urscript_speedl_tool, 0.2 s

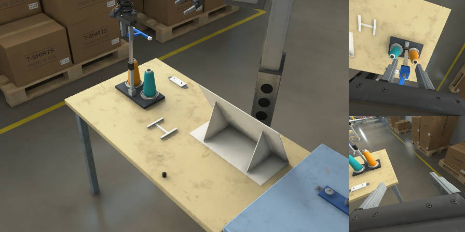R 48 960 2150, -84 42 -34, -42 -10 90, 110. L -211 855 1607, 0 100 -1, -68 1 73, 45. Camera 1211, 0 64 77, 100 -1 0

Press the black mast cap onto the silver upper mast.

speedl(in_tool([0.000, 0.000, 0.000, 0.00, 0.00, 0.00]), a=5) # right
rq_move(0) # right
speedl(in_tool([0.000, 0.000, 0.000, 0.00, 0.00, 0.00]), a=5) # left
rq_move(151) # left
